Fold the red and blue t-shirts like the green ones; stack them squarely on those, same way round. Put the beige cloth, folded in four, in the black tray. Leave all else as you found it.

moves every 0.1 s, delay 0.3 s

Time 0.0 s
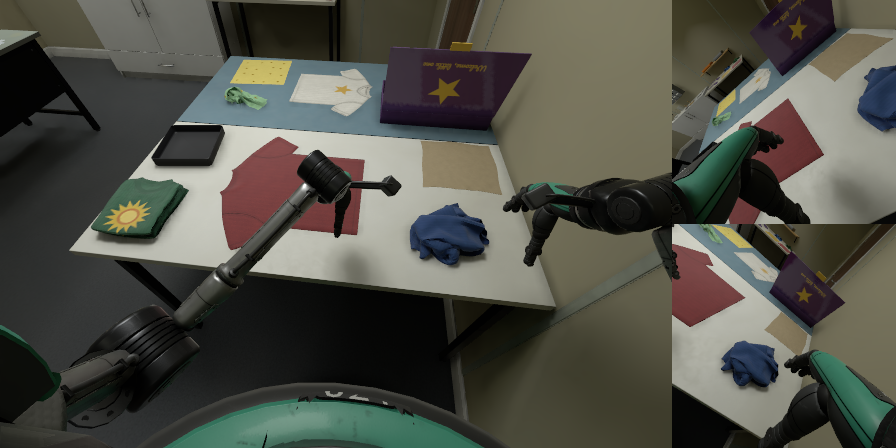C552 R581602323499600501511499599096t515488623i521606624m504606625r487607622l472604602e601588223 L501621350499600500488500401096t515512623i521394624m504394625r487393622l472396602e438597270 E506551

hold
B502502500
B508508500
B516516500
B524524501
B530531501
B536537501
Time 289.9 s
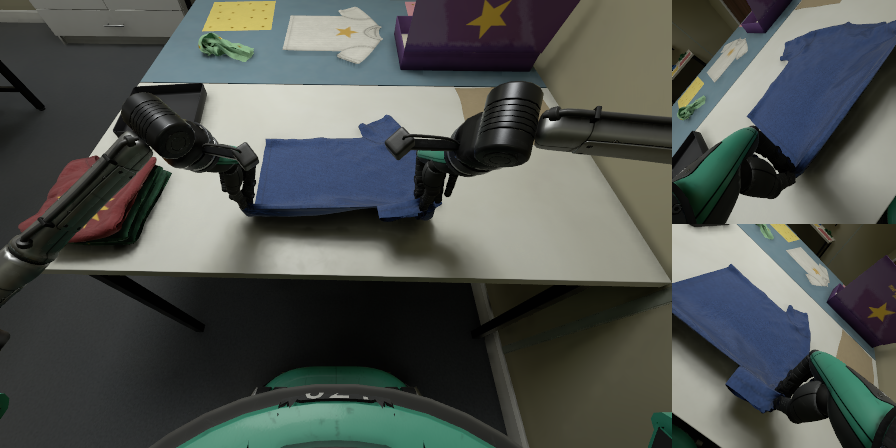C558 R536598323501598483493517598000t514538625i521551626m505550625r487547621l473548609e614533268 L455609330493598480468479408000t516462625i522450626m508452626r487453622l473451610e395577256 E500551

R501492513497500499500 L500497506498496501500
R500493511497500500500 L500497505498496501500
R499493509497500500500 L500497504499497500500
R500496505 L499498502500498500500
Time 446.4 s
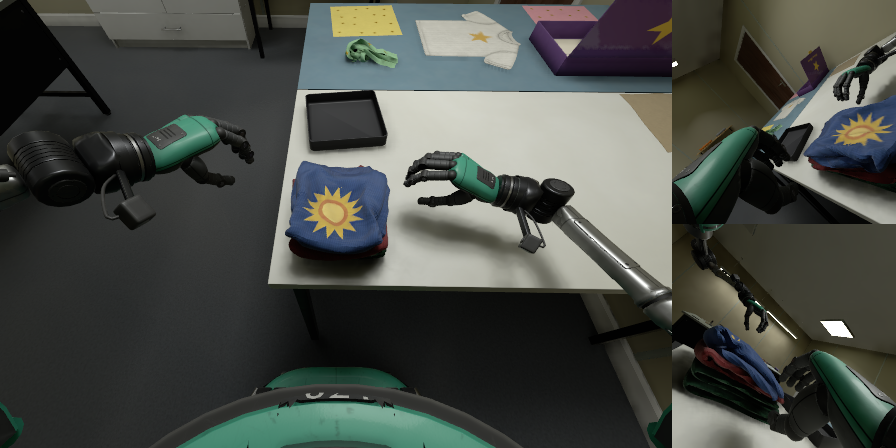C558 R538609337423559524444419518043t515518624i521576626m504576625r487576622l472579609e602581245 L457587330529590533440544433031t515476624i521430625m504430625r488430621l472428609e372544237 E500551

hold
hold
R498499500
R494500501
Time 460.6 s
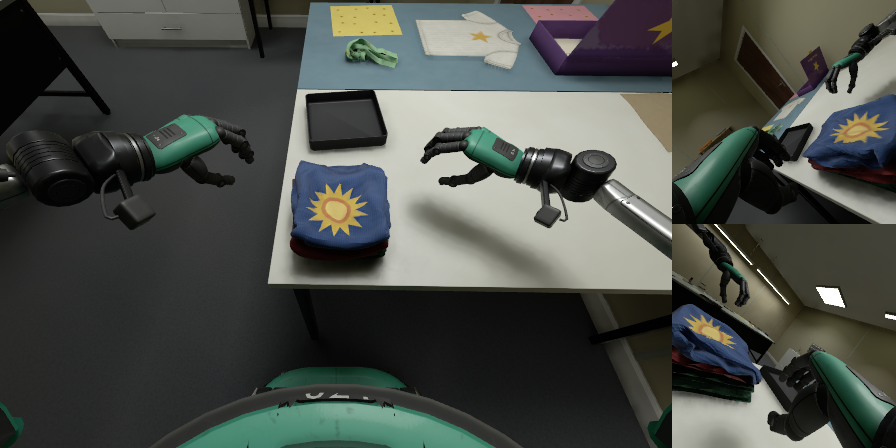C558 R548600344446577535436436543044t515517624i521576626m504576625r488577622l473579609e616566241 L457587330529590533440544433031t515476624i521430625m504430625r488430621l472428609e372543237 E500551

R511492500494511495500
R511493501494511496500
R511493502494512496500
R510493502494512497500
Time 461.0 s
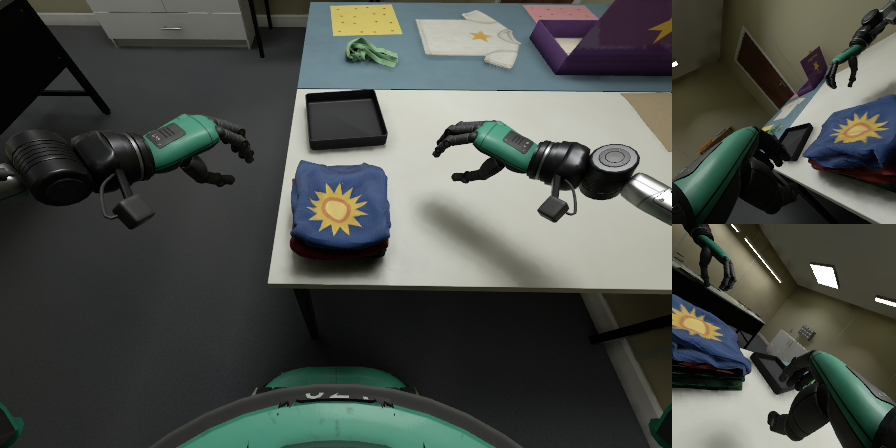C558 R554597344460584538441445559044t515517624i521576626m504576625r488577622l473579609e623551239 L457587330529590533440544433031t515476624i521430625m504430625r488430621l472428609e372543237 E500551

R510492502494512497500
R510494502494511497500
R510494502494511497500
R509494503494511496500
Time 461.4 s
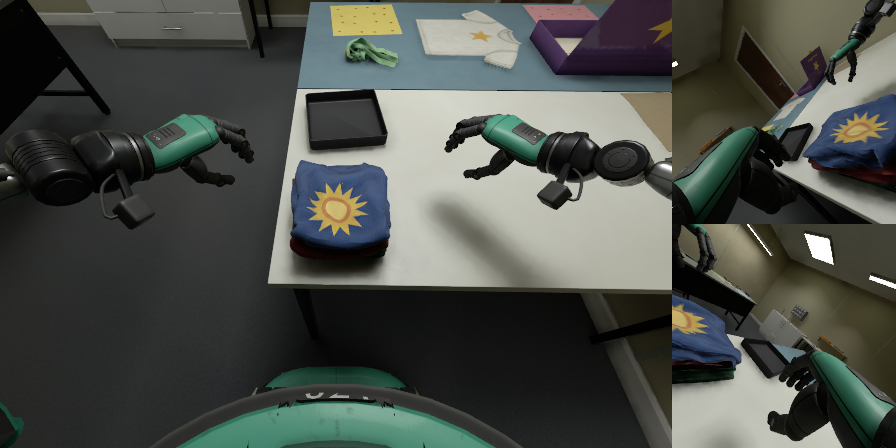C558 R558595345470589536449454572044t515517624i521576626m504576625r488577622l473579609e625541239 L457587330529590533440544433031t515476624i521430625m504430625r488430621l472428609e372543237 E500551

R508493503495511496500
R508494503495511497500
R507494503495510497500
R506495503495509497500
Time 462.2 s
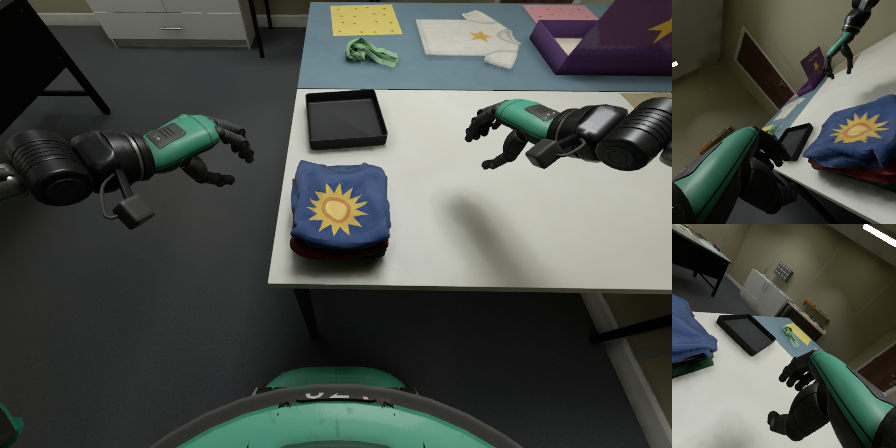C558 R565591346487595528468469589044t515517624i521576626m504576625r488577622l473579609e625541240 L457587330529590533440544433031t515476624i521430625m504430625r488430621l472428609e372543237 E500551

R504496502497506498500
R503497502497506498500e499500505
R503497502497505498500
hold
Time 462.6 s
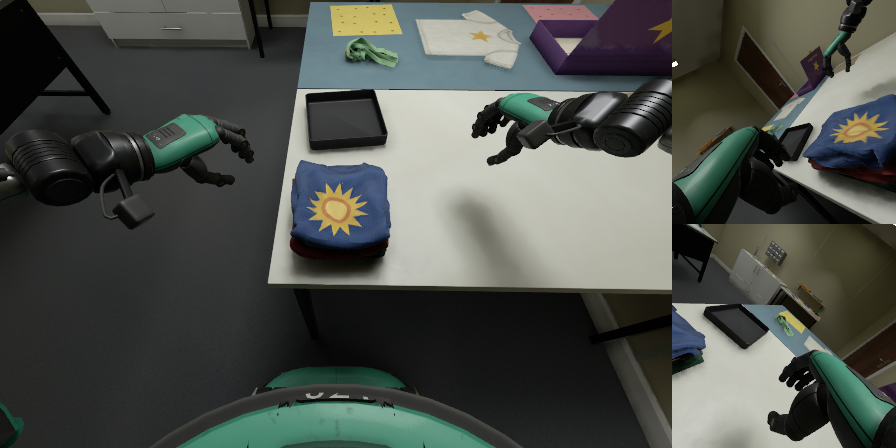C558 R567589347492597524477475594044t515517624i521576626m504576625r488577622l473579609e624542242 L457587330529590533440544433031t515476624i521430625m504430625r488430621l472428609e372543237 E500551

R501500500499501499500
R500500500
hold
hold
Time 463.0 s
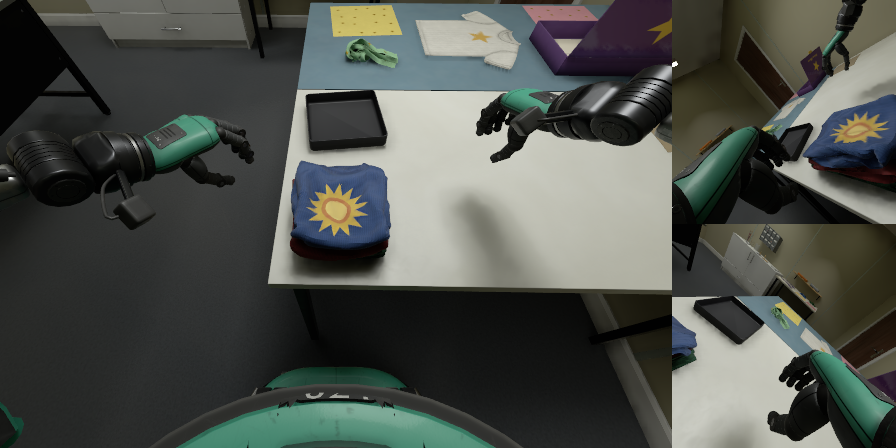C558 R568588348496598521482479596044t515517624i521576626m504576625r488577622l473579609e624543244 L457587330529590533440544433031t515476624i521430625m504430625r488430621l472428609e372543237 E500551

hold
Li500499500
Lt515493501i501489501m500495502r500499501
Lt539476493i502465497m499478504r499486503l499495500
Lt550456478i505440482m500445497r497461499l495484498
Lt536442462i505443474m500431482r496446489l491468491
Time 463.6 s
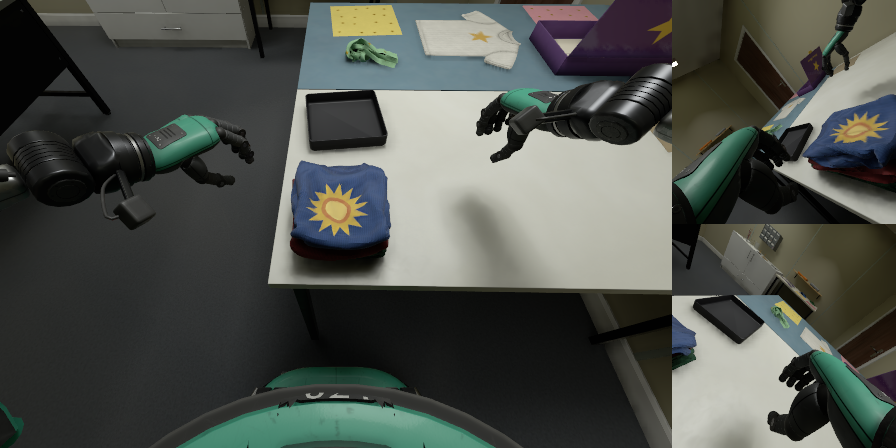C558 R568588348497598520483479596044t515517624i521576626m504576625r488577622l473579609e624543245 L457587330529590533440544433031t515476624i521430625m504430625r488430621l472428609e372543237 E500551

Lt503441455i503464476m501445475r496443474l491461482
Lt489461470m501475484l494470482
Lt487481485i501494494m500490491
Lt493494496m500494494r499495495l498493493
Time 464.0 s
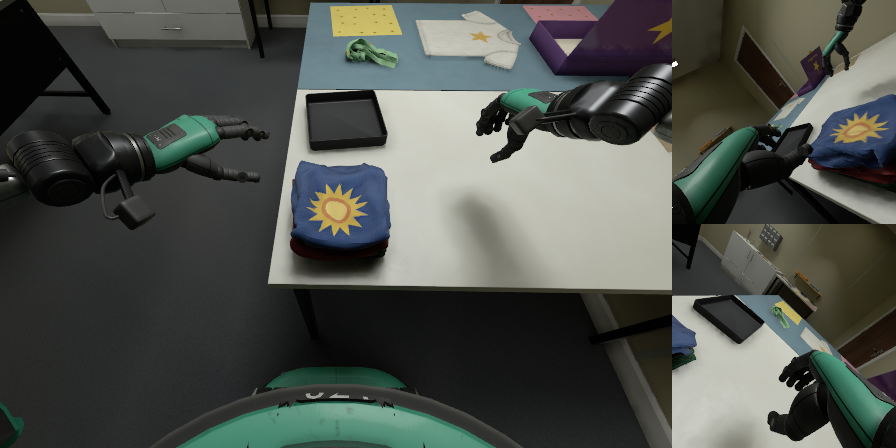C558 R568588348497598520483479596044t515517624i521576626m504576625r488577622l473579609e624543245 L457587330529590533440544433045t572425597i526366607m504366619r484382618l465404605e372543237 E500551

L501501499t496498500l498495495
L506504498500503500500t498499500i500499499r500499499
L512507496500506500500i500499498
R500500500 L517511494500508500500t499500500l500499499
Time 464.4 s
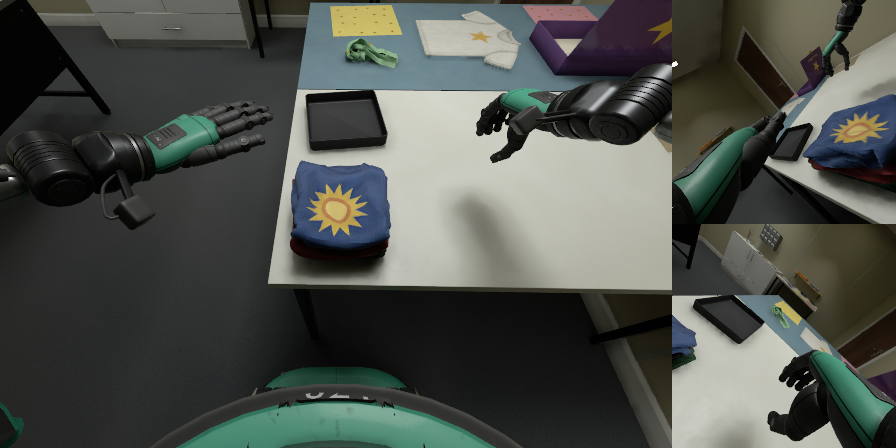C558 R568588348497598520483479596044t515517624i521576626m504576625r488577622l473579609e624543245 L457587330529590533440544433029t557396574i527356597m504348604r482356598l461380588e372543237 E500551

L521513492500509500500l501500500
L524515491500511500500t501500500i500499498
L525516491500512499500t501500500
L527518491500512499500l500500499
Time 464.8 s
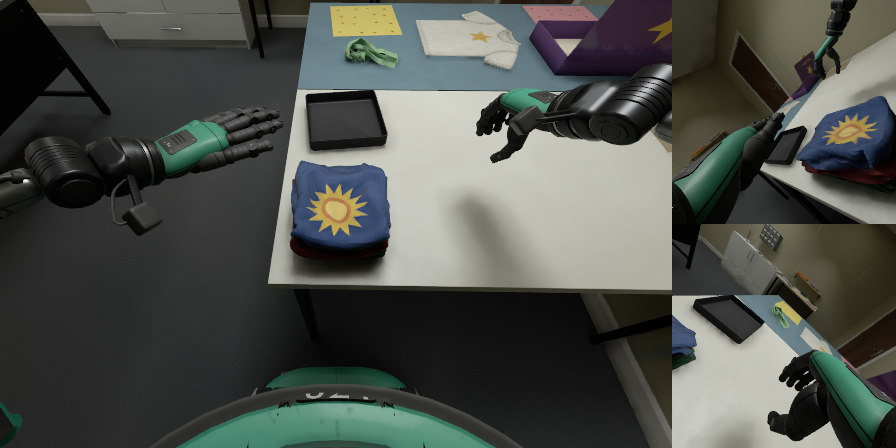C558 R568588348497598520483479596044t515517624i521576626m504576625r488577622l473579609e624543245 L461590329531590531436544437029t556396574i527357598m504347602r482355597l460377585e373547239 E500551

L529519490500513499500l499500500
L530519490500513500500t501500500i500498497
L529518490501513500500
L528518490501513500500l500500499
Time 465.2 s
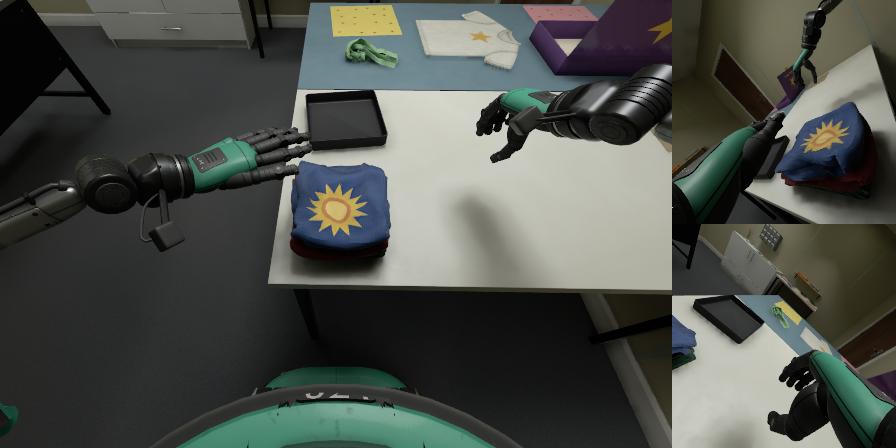C558 R568589348497598520483479596044t515517624i521576626m504576625r488577622l473579609e624543245 L473598324537590525426544450029t556396574i527359600m504347602r483355597l461377585e378559244 E500551

L526518490500512499500t499500500l501500500
L525516491500511499500l500500499
L523513492500510500500t499500500
L519512493500509500500
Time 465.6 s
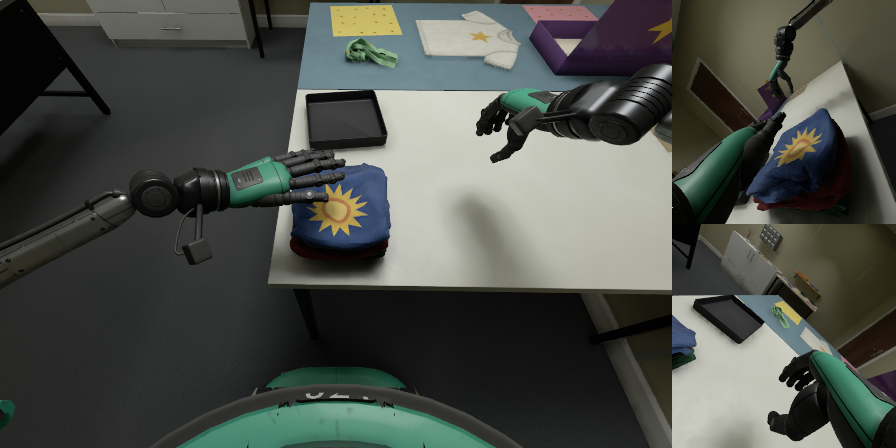C558 R568589348497598520483479596044t515517624i521576626m504576625r488577622l473579609e623543245 L485605320541589518418545465029t557397574i526359600m504347602r483355597l460377585e385568248 E500551

L515510495500507500500
L509506497
hold
Ll500500501
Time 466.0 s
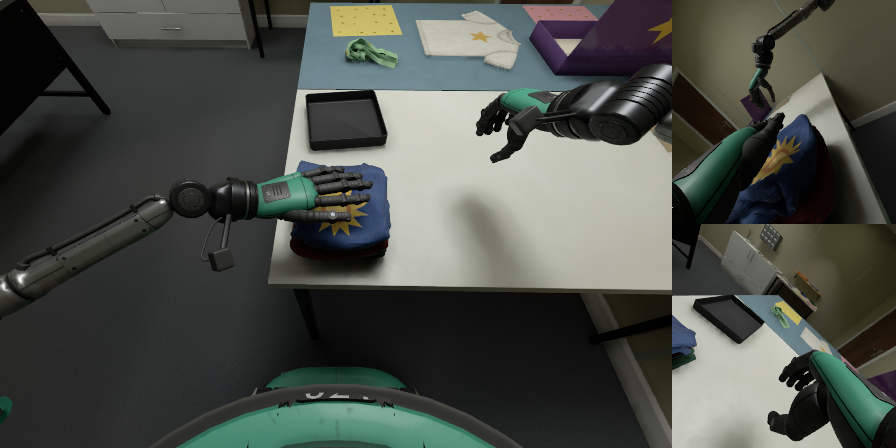C558 R568589348497598520483479596044t515517624i521576626m504576625r488577622l473579609e623543245 L493610317543589512414545475029t556396574i526359600m504347602r483355597l460377585e389573251 E500551

hold
hold
L502501499500501499500
L504502497500502499500
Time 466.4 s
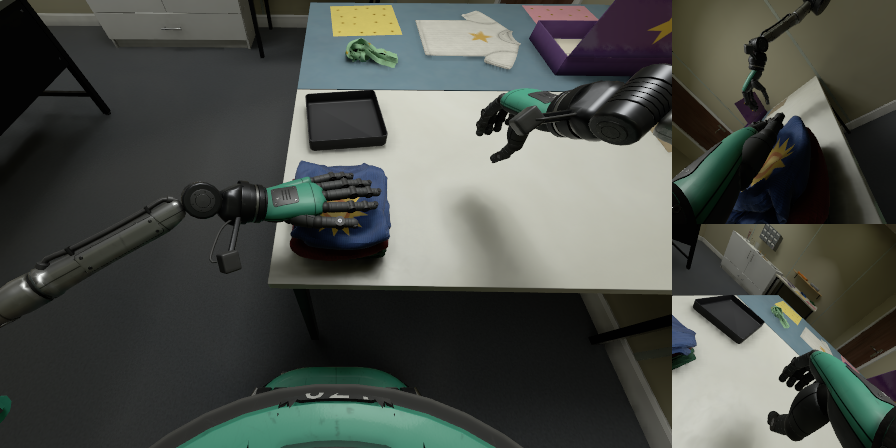C558 R568589348497598520483479596044t515517624i521576626m504576625r488577622l473579609e623543245 L496612316544589511413545478029t556396574i526359600m504347602r483355597l460377585e391575252 E500551

L506503496500503500500l500500499
L507503496500504500500
L508504496500504499500
L508505496500504499500
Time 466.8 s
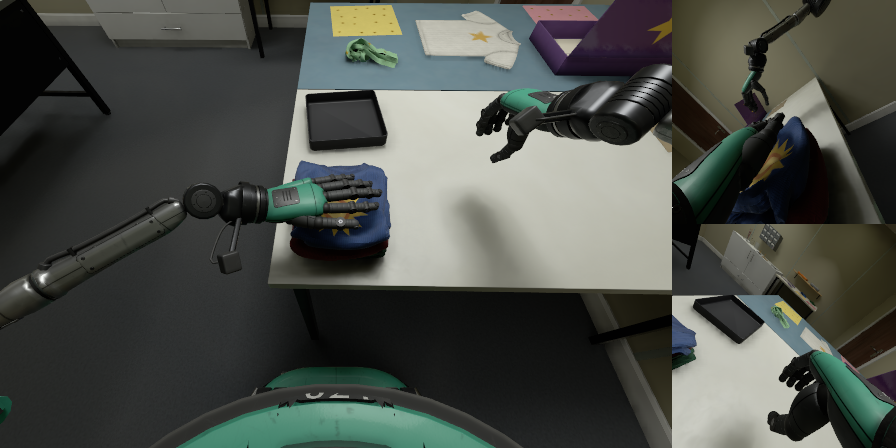C558 R568589348497598520483479596044t515517624i521576626m504576625r488577622l473579609e623543245 L496612315545589511414546479029t556396574i526359600m504347602r483355597l460377585e391575252 E500551

L506507496500504500500
L505508497500505500500l500500501
L503508498500504499500
L501509500
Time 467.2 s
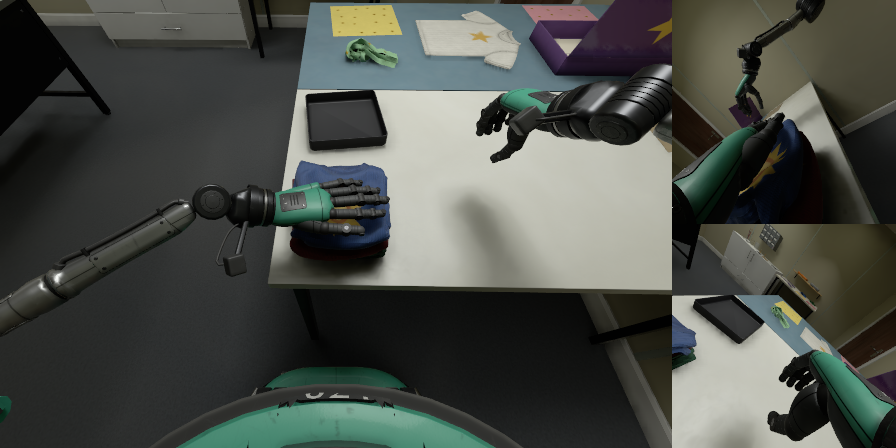C558 R568589348497598520483479596044t515517624i521576626m504576625r488577622l473579609e623543245 L500614313546589508413546484029t556396574i526359600m504347602r483355597l460377585e394578253 E500551

L500510500500501500500
L500511500l500500499
L500511500
L500512500l500500499
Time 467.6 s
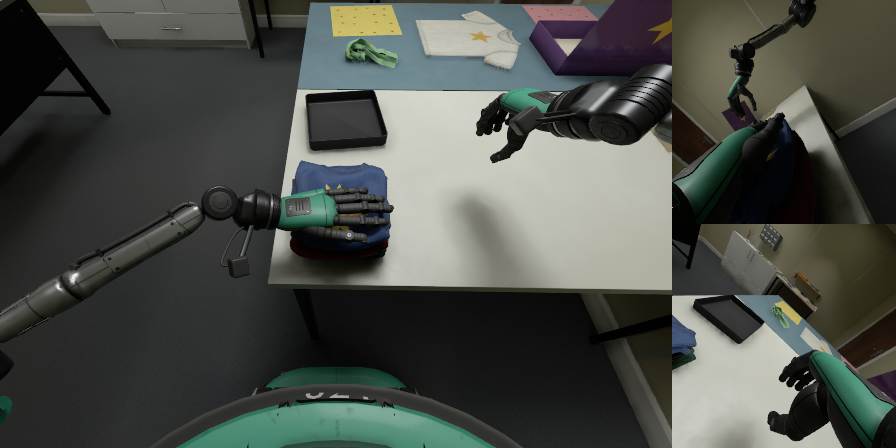C558 R568589348497598520483479596044t515517624i521576626m504576625r488577622l473579609e623543245 L501618313547588506412547488029t556396574i526359600m504347602r483355597l460377585e396580253 E500551

L500512500
L500510500
L500509500
L500508500
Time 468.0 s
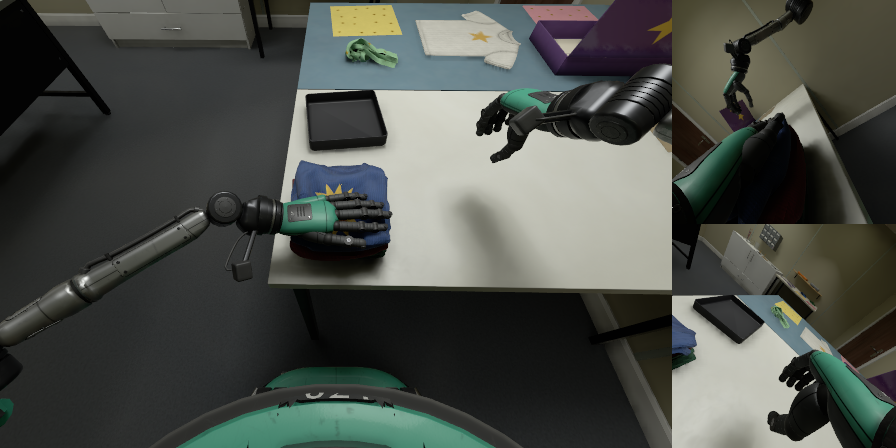C558 R568589348497598520483479596044t515517624i521576626m504576625r488577622l473579609e623543245 L501622313546589505412547489029t556396574i526359600m504347602r483355597l460377585e397581253 E500551

L500505500
hold
Li500497495l500500501
Li501496495
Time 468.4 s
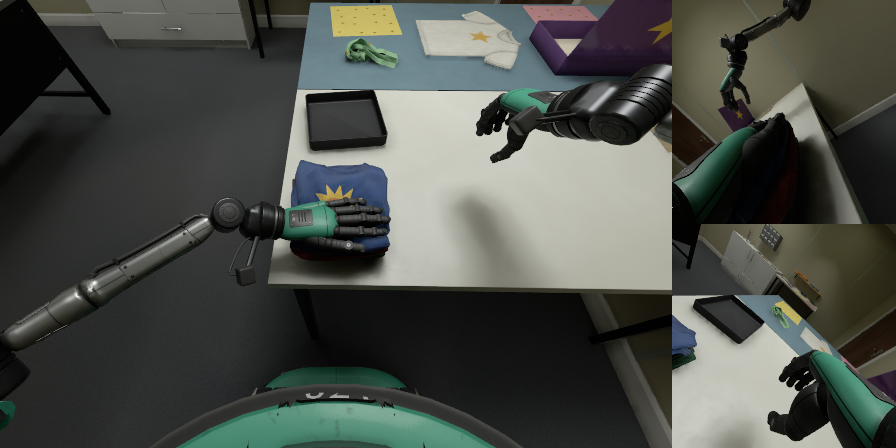C558 R568589348497598520483479596044t515517624i521576626m504576625r488577622l473579609e623543245 L501626313546588505412547489029t556396574i526359600m504347602r483355597l460377584e399583252 E500551

Lt499499500i501496494
Li501496494
Li500498497
Li500499498
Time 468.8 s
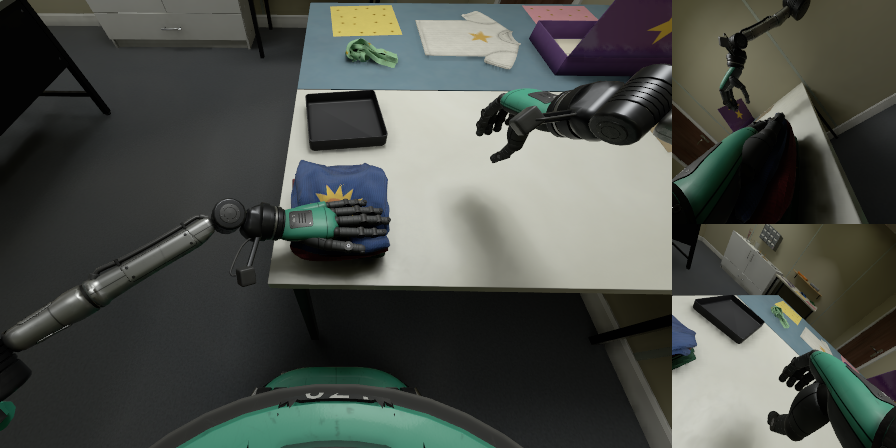C558 R568589348497598520483479596044t515517624i521576626m504576625r488577622l473579609e623543245 L501626313546589506412547489029t556396574i526358599m504347602r483355597l460377585e399583252 E500551

Lt501501500
Li500499498
Li500498497
Lt500500501
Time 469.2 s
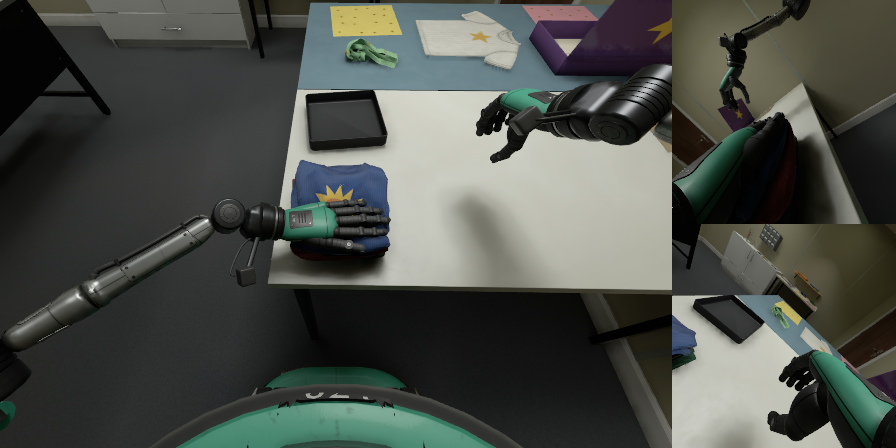C558 R568589348497598520483479596044t515517624i521576626m504576625r488577622l473579609e623543245 L501626313546589506412547489029t555396574i527357598m504347602r483355597l460377585e399583252 E500551

Li501497496l500501500
Li501497495
Li501497494
Li500497494
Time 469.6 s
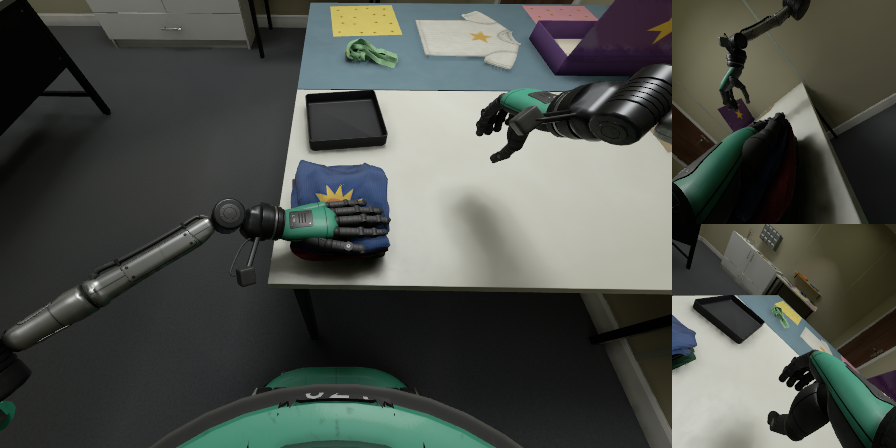C558 R568589348497598520483479596044t515517624i521576626m504576625r488577622l473579609e623543245 L501626313546589506412547489029t556397575i526358599m504347602r483355597l460377585e399583252 E500551

Lt500500499i500498496
Li500499498
hold
Li500499498
hold
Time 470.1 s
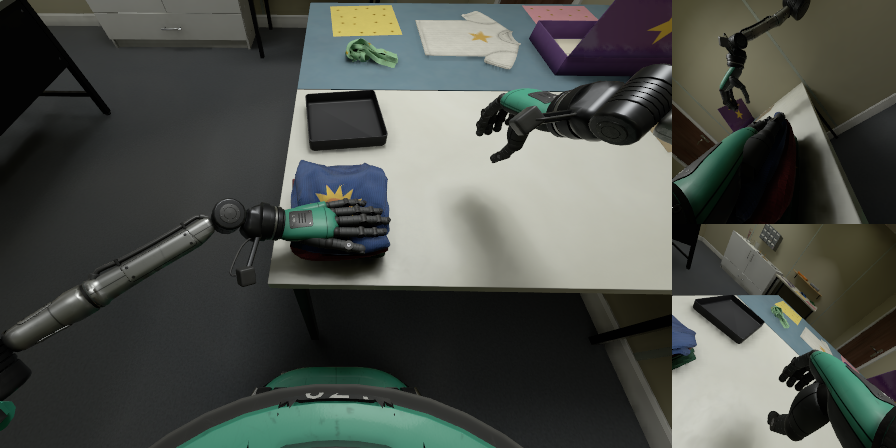C558 R568589348497598520483479596044t515517624i521576626m504576625r488577622l473579609e623543245 L501626313546589506412546489030t556396575i527357597m504347602r483355597l460378585e399583252 E500551

Li500497496
hold
Li501497495
Lt499500500i501497495
Li501499498
Li500499498
Lt498499500
Lt496498500
Li500497496
Lt498500500i500497495
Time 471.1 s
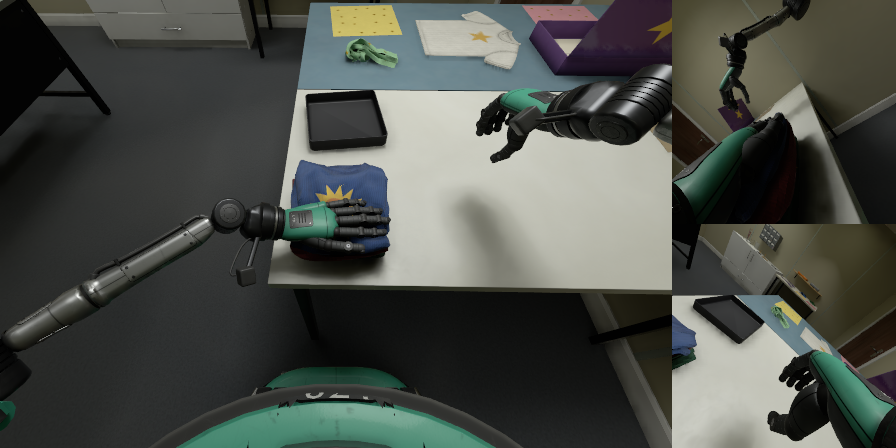C558 R568589348497598520483479596044t515517624i521576626m504576625r488577622l473579609e623543245 L501626313546589506412546489029t555396574i527358599m504347602r483355597l460378585e399583252 E500551

Li501496494
Li501496494
Li501497496
Li500499498
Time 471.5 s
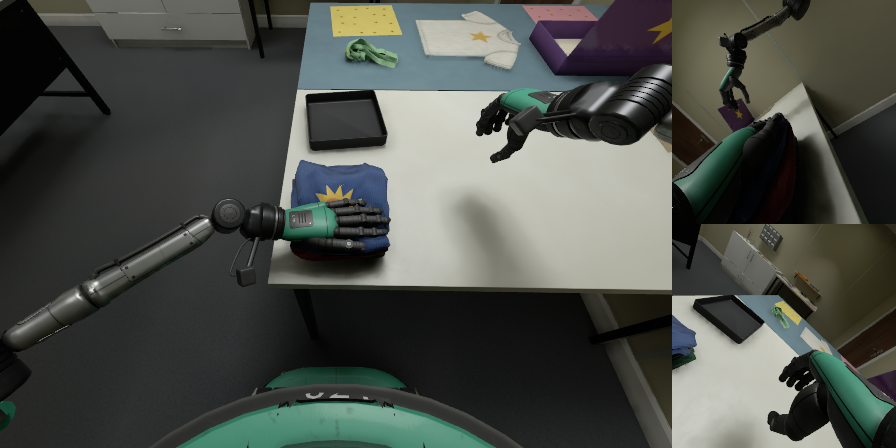C558 R568589348497598520483479596044t515517624i521576626m504576625r488577622l473579609e623543245 L501626313546589506412546489028t551395574i526358599m504347602r483355597l460378585e399583252 E500551

hold
hold
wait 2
Li501497496
Li501497495
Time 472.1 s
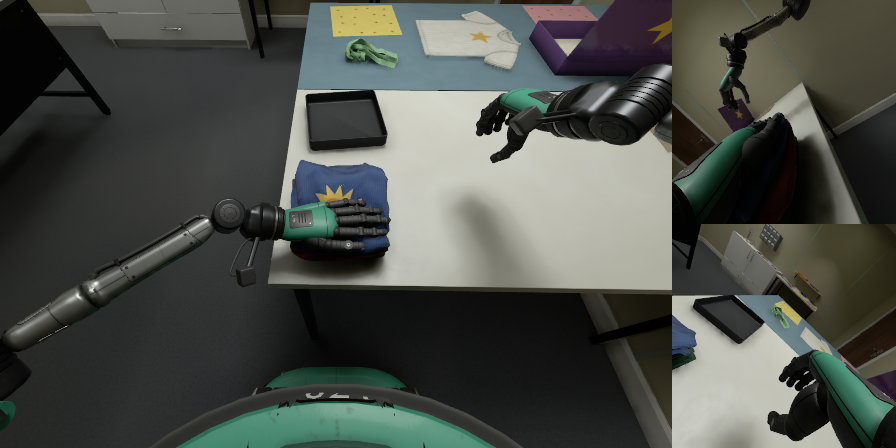C558 R568589348497598520483479596044t515517624i521576626m504576625r488577622l473579609e623543245 L501626313546589506412546489028t551395574i527358599m504347602r483355597l460378585e399583252 E500551

Li501497495
Li500498497
Li500499498
hold
Li500498497
hold
Li500497496
L500501500i500497495
L500502500i501496494
L500504500i501496494
L500505500i501497494l500499500
L500505500i501497493
L500505500i501496492
L500505500l500501501
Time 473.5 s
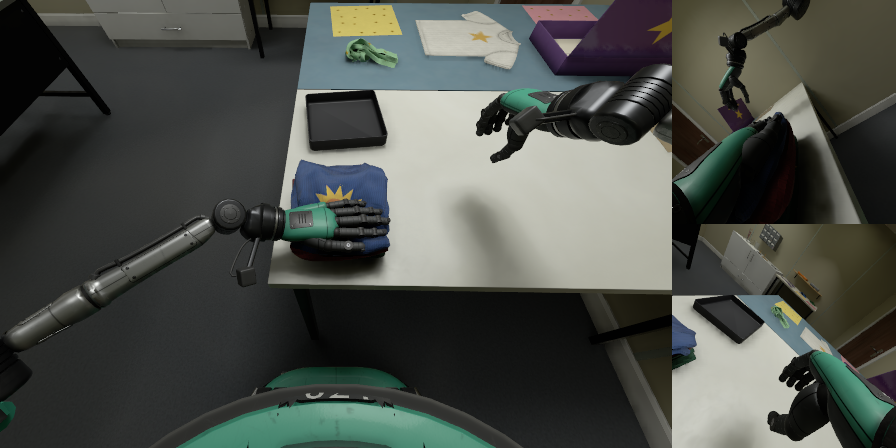C558 R568589348497598520483479596044t515517624i521576626m504576625r488577622l473579609e623543245 L501627313546589505412546489029t551395574i527357597m504346602r483355597l460378585e399583252 E500551

Li500501502
L500502500500500500500l500501501
hold
Li499503504r500501501l500501501
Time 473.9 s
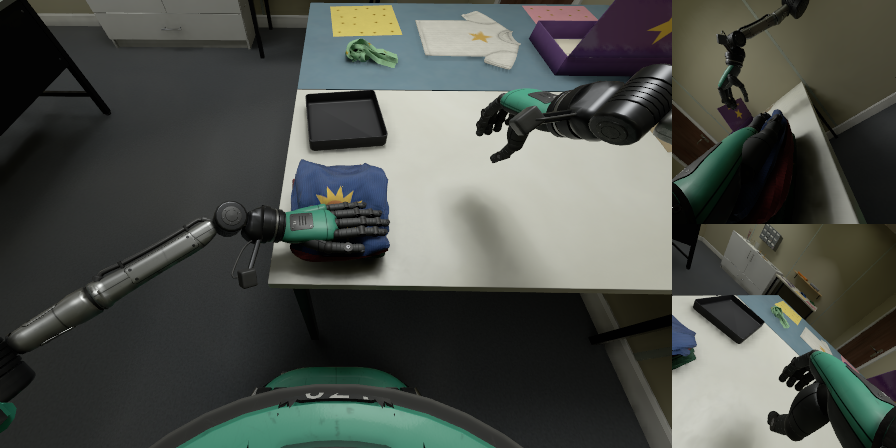C558 R568588348497598520483479596044t515517624i521576626m504576625r488577622l473579609e623543245 L501629313546588506412547489031t551395574i528353590m504346602r483355597l460376585e400583252 E500551

hold
Lr499501502l500501501
Li500501502
hold
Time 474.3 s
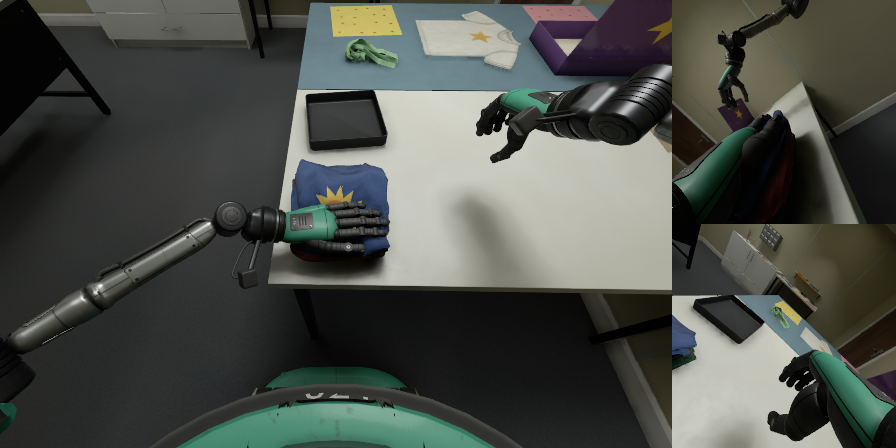C558 R568589348497598520483479596044t515517624i521576626m504576625r488577622l473579609e623543245 L501628313546588506412547489030t551395574i527355594m504346602r483355597l460377585e400583252 E500551

Li500501502r500501500
Lr500500499
L500500499r500499498
L500496499i500501501r500500499
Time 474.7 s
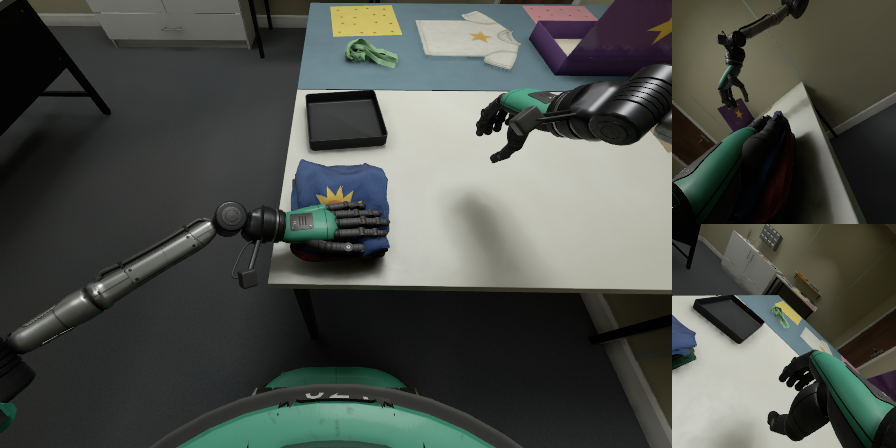C558 R568588348497598520483479596044t515517624i521576626m504576625r488577622l473579609e623543245 L501628313546588506412547489029t551395574i527356596m504346602r482355598l460377585e400583252 E500551

L499491500r500499497
L500487500r500498496l499501501e495493504
L500485501r500498495l499500500e494493504
L500484500t502500500i500500499r500497495e495494504
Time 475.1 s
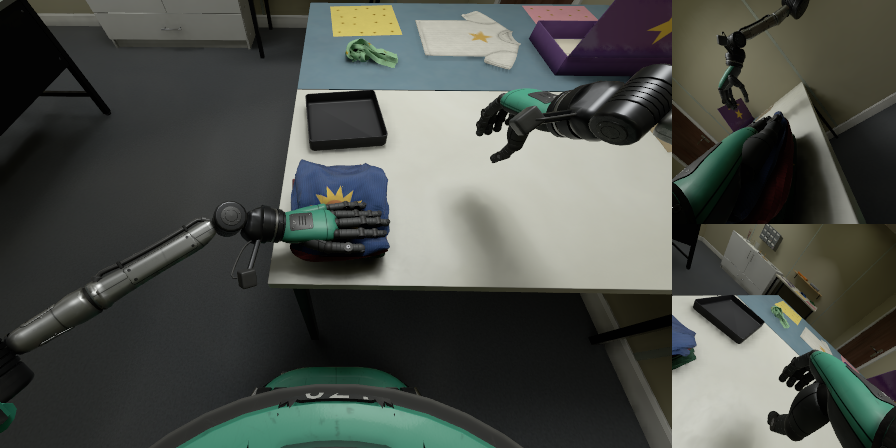C558 R568589348497598520483479596044t515517624i521576626m504576625r488577622l473579609e623543245 L501628313546588506412547489029t551395574i527357597m504346602r482356599l460377585e399583252 E500551

L499485501t504500500r500498496l500499499e496495503
L500485501i500499499r500499500
L500487502
L499488503r500501502
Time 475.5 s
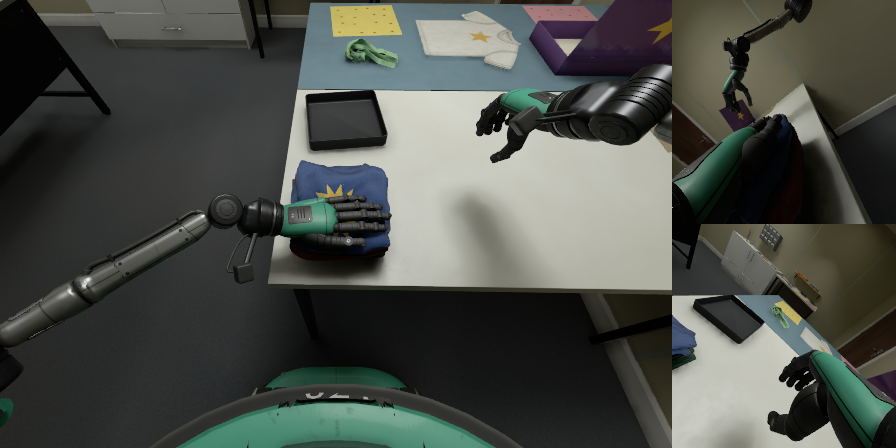C558 R568589348497598520483479596044t515517624i521576626m504576625r488577622l473579609e623543245 L501622313546589506412546489029t552395574i526357598m504346602r482356597l460378585e397581253 E500551

L499489508t501501500
L499490513500499500500
L499492518t500500501
L499493522
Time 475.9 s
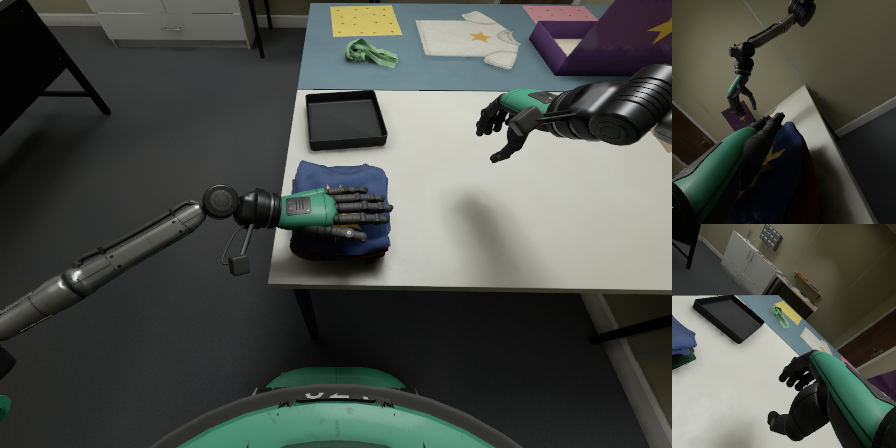C558 R568589348497598520483479596044t515517624i521576626m504576625r488577622l473579609e623543245 L501617314546588506412547489029t555396574i527356597m504346602r482354597l460377585e396579254 E500551

L499495523500499500500
L499497523
L498500522500499500500
L498503523501498500500
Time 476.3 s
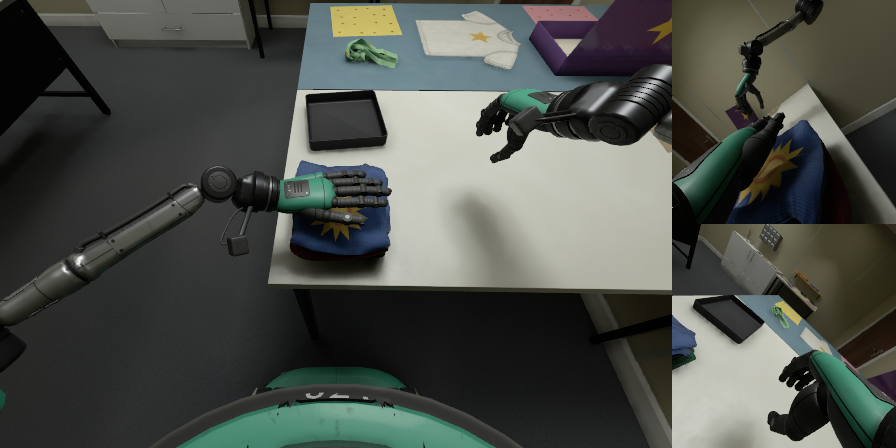C558 R568589348497598520483479596044t515517624i521576626m504576625r488577622l473579609e624543245 L500614321546588506412547488030t556396575i527356597m504346602r482355597l460377585e398579258 E500551

L499506522
L499509521500498500500
L499510517
L500511512500499500500
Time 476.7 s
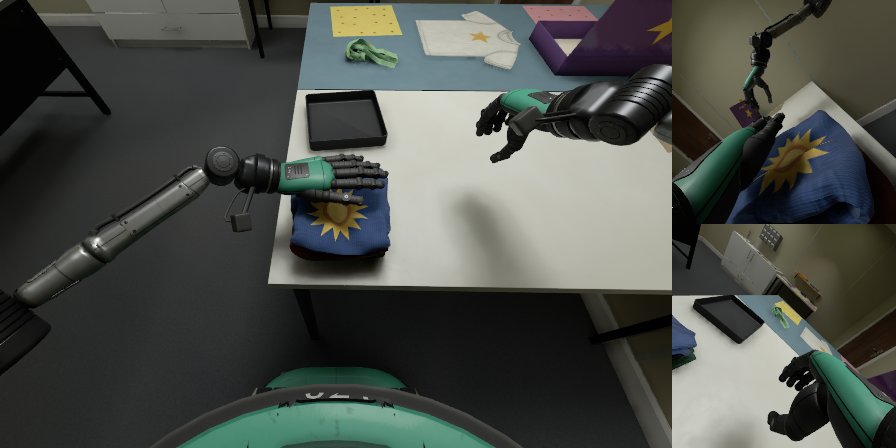C558 R568589348497598520483479596044t515517624i521576626m504576625r488577622l473579609e623543245 L499614331546588507413547486030t555396575i527356597m504346602r482355597l460377585e404580263 E500551

L500511507501499500500
L500512503
L499513501
L499514501
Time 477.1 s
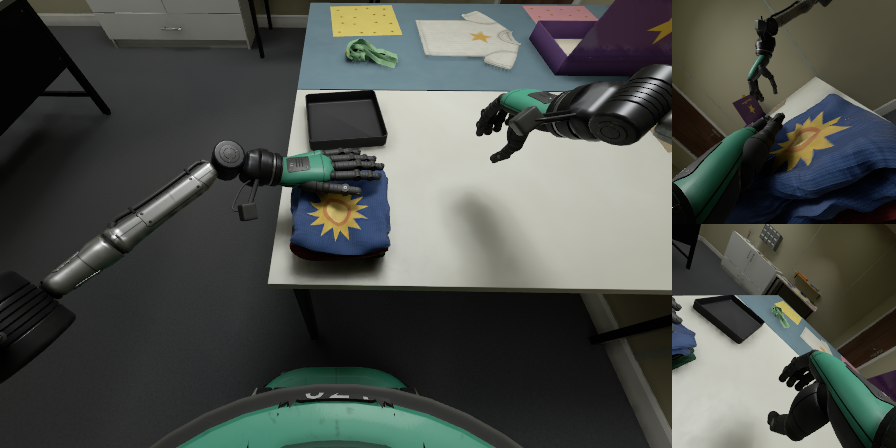C558 R568589348497598520483479596044t515517624i521576626m504576625r488577622l473579609e623543245 L499617337546588507413547485030t555396575i527356597m504346602r482355597l460377585e407581265 E500551

L500514500
L500514500e503502500
L500513500
L500513501
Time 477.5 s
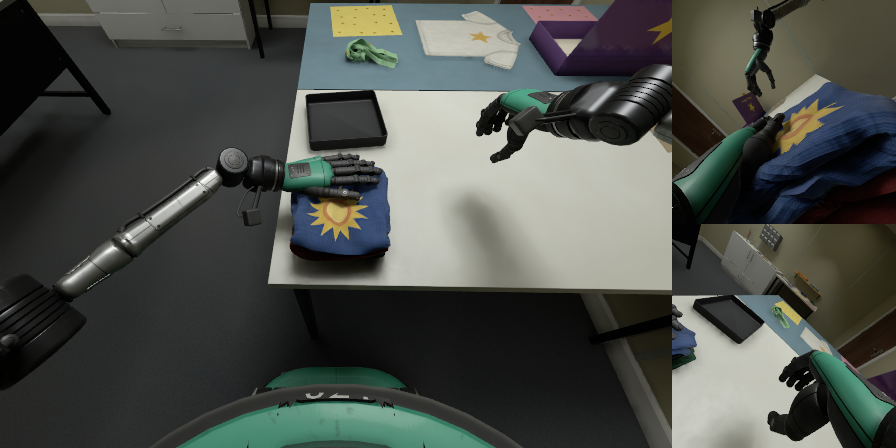C558 R568589348497598520483479596044t515517624i521576626m504576625r488577622l473579609e623543245 L499623338546588508413547485030t555396575i527356597m504346602r482355597l460377585e409582265 E500551

L500510500
hold
Lt501500500
Lr500501500
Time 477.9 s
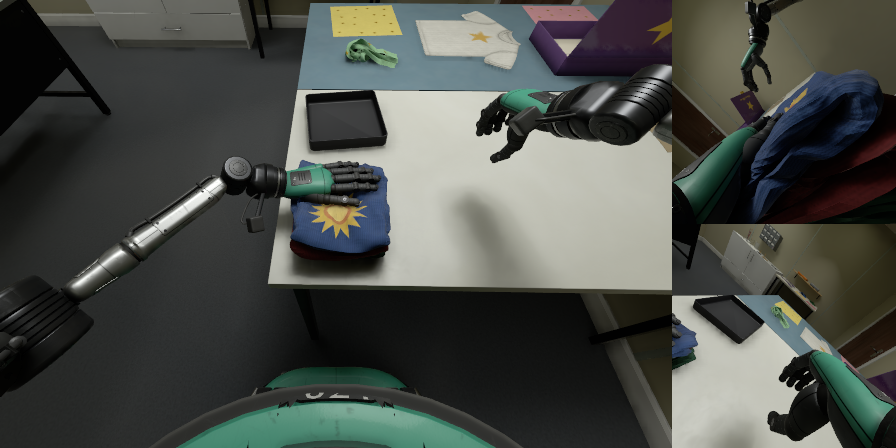C558 R568589348497598520483479596044t515517624i521576626m504576625r488577622l473579609e623543245 L499628338546588508413547485030t555396574i527356597m504346602r482355597l460377585e411584265 E500551

hold
Lt502501500i500501501m500501501
Lt501501501
Lt500501501
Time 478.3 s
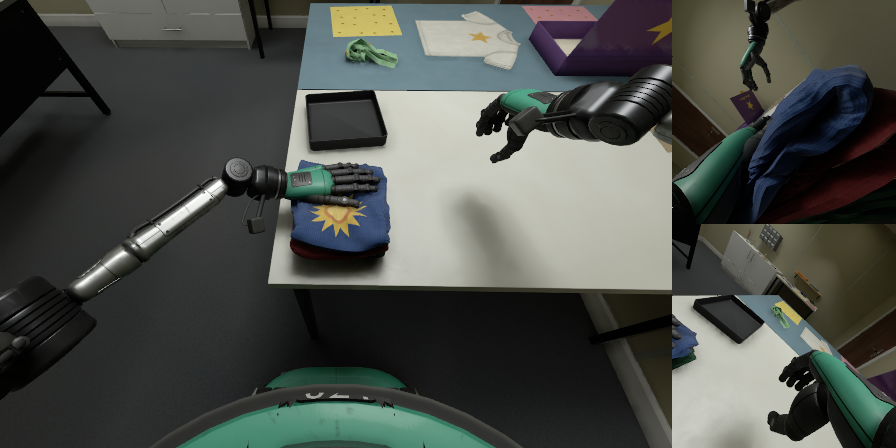C558 R568589348497598520483479596044t515517624i521576626m504576625r488577622l473579609e623543245 L499628338546588508413547485030t556396574i527356596m504346601r482355597l460377585e411584265 E500551

L500499500
L500492500500499500500
L499486500
L499481500500498500500
L499477500
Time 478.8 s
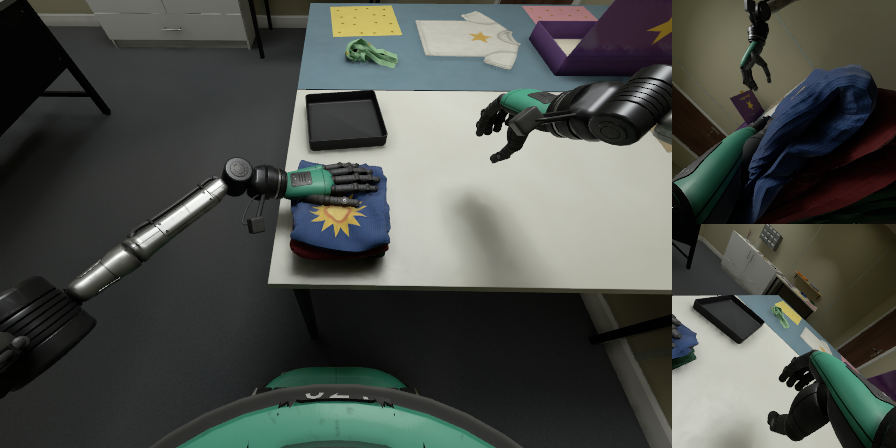C558 R568589348497598520483479596044t515517624i521576626m504576625r488577622l473579609e623543245 L499628339546588508413547485030t555396574i527357597m504347602r482355597l460377585e410583265 E500551

L500476500500498500500
L499477499500497500500t500499500
L498479499500495500500
L495479499500493500500
